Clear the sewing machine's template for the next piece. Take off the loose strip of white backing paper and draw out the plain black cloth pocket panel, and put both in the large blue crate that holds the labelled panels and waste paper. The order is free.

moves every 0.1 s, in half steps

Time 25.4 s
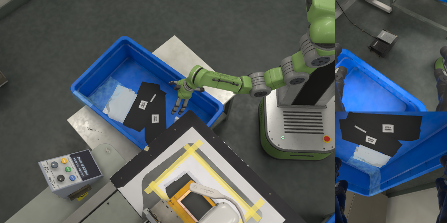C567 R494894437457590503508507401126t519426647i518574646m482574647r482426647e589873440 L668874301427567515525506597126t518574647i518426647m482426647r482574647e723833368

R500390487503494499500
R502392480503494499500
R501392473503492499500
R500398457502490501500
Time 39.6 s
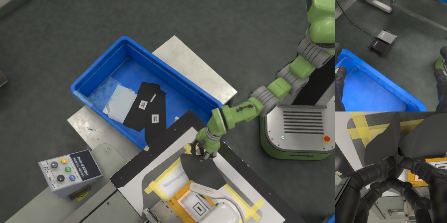C567 R518845352470593478559500419000t518501646i518515646m482504648r482495648e583836403 L668874301427567515525506597126t518574647i518426647m482426647r482574647e723833368

Re509488505
Re507488504 Le499502497
hold
hold
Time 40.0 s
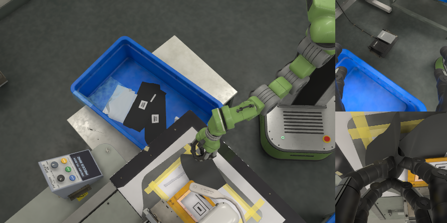C567 R518845352470593478559500419000t518501646i518515646m482504648r482495648e584834404 L668874301427567515525506597126t518574647i518426647m482426647r482574647e723834368

hold
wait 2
R493498521499504502500
R483498543498508504500
R471498566500514504500
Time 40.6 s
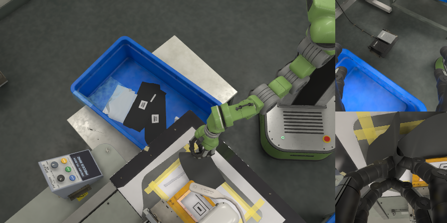C567 R516845356468592479557501418000t518501646i518515646m482504648r482495648e584835406 L668874301427567515525506597126t518574647i518426647m482426647r482574647e723834368

R463500585502516505500
R460502594502518505500
R460500599502520505500
R461502602503520506500
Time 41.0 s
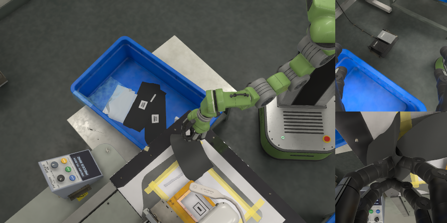C567 R507846375463591484546503411000t518501646i518515646m482504648r482495648e582838415 L668874301427567515525506597126t518574647i518426647m482426647r482574647e723834368

R464504604504520505500
R466504605503520504500
R470504606503520504500
R474506607503520504500e490516540
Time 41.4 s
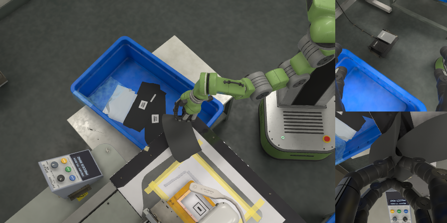C567 R499847397458590491532506406000t518501646i518515646m482504648r482495648e580841424 L668874301427567515525506597126t518574647i518426647m482426647r482574647e723834368

R479508607504520502500e489518537 Le499502497
R481512606504520502500
R485522603503520499500
R491544593503516499500
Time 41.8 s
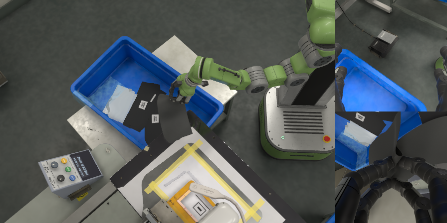C567 R495849417456590498520508402000t518501646i518515646m482504648r482495648e579844433 L668874301427567515525506597126t518574647i518426647m482426647r482574647e723834368

R493566580500514500500
R494584562500512500500
R495596547500510500500
R498602533500508500500
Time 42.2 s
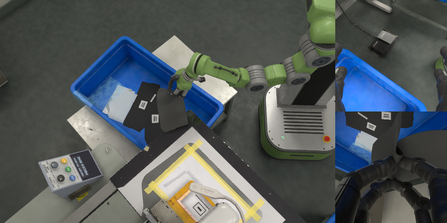C567 R493868434458591503510507401000t518501646i518515646m482504648r482495648e582855439 L668874301427567515525506597126t518574647i518426647m482426647r482574647e723834368

R501604523498506499500
R502606517
R501606512497504501500
R501608507
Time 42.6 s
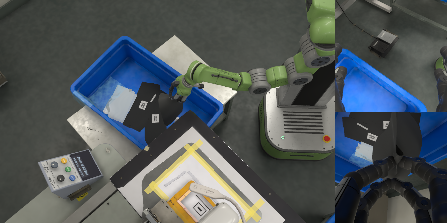C567 R493891437459591503506506400000t518501646i518515646m482504648r482495648e588866441 L668874301427567515525506597126t518574647i518426647m482426647r482574647e723834368

R503608504497502501500
R503608499
R501606498497500501500
R503608499497500501500
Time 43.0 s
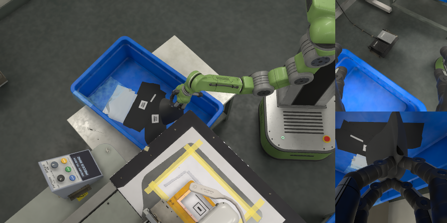C567 R493914438459591502506504400000t518501646i518515646m482504648r482495648e594873441 L668874301427567515525506597126t518574647i518426647m482426647r482574647e723834368

R502608501496502503500
R502608501496502503500
R501606498496502500500
R501606498
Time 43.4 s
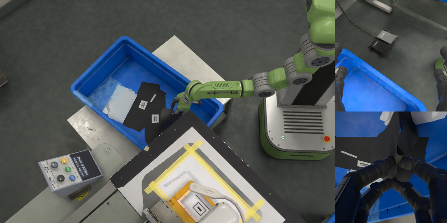C567 R493938438459591500504502400000t518501646i518515646m482504648r482495648e595877442 L668874301427567515525506597126t518574647i518426647m482426647r482574647e723834368

R500604500497500501500
R502596501496500503500
R503582499
R503562499497502501500
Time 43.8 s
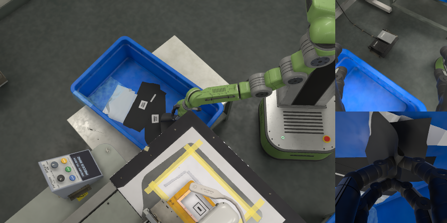C567 R493959438459591499504501400000t518501646i518515646m482504648r482495648e592878442 L668874301427567515525506597126t518574647i518426647m482426647r482574647e723834368

R501544498
R500522500
hold
hold
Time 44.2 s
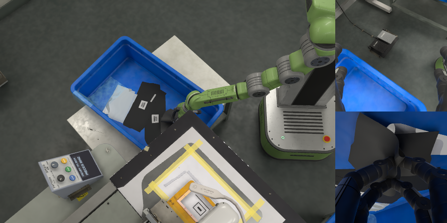C567 R493965437459591498504500400000t518501646i518515646m482504648r482495648e589877442 L668874301427567515525506597126t518574647i518426647m482426647r482574647e723834368

hold
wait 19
Rt500530476i500456469m500454459r500546460
Rt500513489i500471484m500472479r500528479
Rt500488499i500496498m500504496r500497496
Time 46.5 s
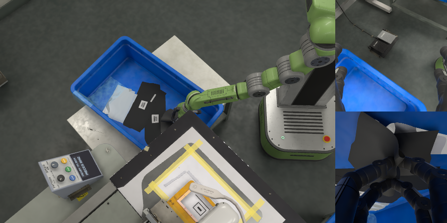C567 R493965437459591498504500400000t518498645i518514645m482505647r482495647e589877442 L668874301427567515525506597126t518574647i518426647m482426647r482574647e723834368

Rt500475501i500510501m500520499r500480499
Rt500475502i500514502m500520501r500480501
Rt500484501i500514502
Rt500496500i500506500
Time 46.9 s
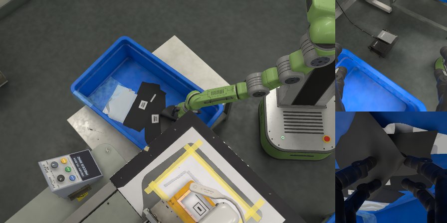C567 R493965437459591498504500400036t518473647i518525647m482524647r482476647e589877442 L668874301427567515525506597126t518574647i518426647m482426647r482574647e723834368

Ri500501500m500503500
R500490500t500497500i500504500m500505500r500495500
R500472500500502500500t500491500i500509500m500510500r500489500
R502450501499504502500t500486500i500515500m500515500r500485500
